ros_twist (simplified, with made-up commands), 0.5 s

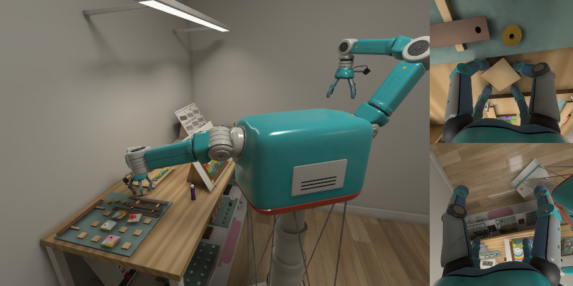R 280 -396 465, 0 0 -100, 0 100 0, 126, tips 0 -73 123, 72 0 123, 0 72 123, -72 0 123. L 428 621 15, -1 0 -100, -13 99 0, 56, tips 0 35 123, 35 0 123, 0 -34 123, -34 0 123. Base. Camera -675 452 654, 92 -20 -35, -23 -97 -4

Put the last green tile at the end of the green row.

right_twist: {linear: {x: 0.000, y: 0.000, z: 0.000}, angular: {x: 0.00, y: 0.00, z: 0.00}}
right_gripper: {position: 0.126}
right_thumb: {thumb_x: 0.000, thumb_y: 0.000, thumb_z: 0.000}
right_index: {index_x: 0.000, index_y: 0.000, index_z: 0.000}
right_middle: {middle_x: 0.000, middle_y: 0.000, middle_z: 0.000}
right_ring: {ring_x: 0.000, ring_y: 0.000, ring_z: 0.000}
left_twist: {linear: {x: -0.001, y: 0.002, z: 0.000}, angular: {x: -0.01, y: -0.01, z: -0.12}}
left_gripper: {position: 0.056}
left_thumb: {thumb_x: 0.000, thumb_y: 0.000, thumb_z: 0.000}
left_index: {index_x: 0.000, index_y: 0.000, index_z: 0.000}
left_middle: {middle_x: 0.000, middle_y: 0.000, middle_z: 0.000}
left_ring: {ring_x: 0.000, ring_y: 0.000, ring_z: 0.000}
cmd_vel: {linear: {x: 0.000, y: 0.000}, angular: {z: 0.000}}
